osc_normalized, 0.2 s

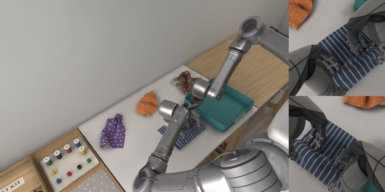R 474 -71 838, -61 13 -78, 79 17 -59, 41, tips 14 22 134, 25 79 135, 7 80 135, -11 80 131. L 474 28 839, -61 -14 -78, -79 18 58, 42, tips 14 -22 134, 25 -79 136, 7 -80 135, -11 -80 131. Base. Camera 46 549 1783, 58 -41 -70, -62 -79 -5

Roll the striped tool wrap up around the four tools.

[-0.026, -0.002, 0.001, 0.000, 0.000, 0.000, 0.20, 0.000, 0.000, 0.000, 0.000, 0.000, 0.000, 0.000, 0.000, 0.000, 0.000, 0.000, 0.000, -0.026, -0.001, 0.000, 0.000, 0.000, 0.000, 0.19, 0.000, 0.000, 0.000, 0.000, 0.000, 0.000, 0.000, 0.000, 0.000, 0.000, 0.000, 0.000, 0.000, 0.000, 0.000]
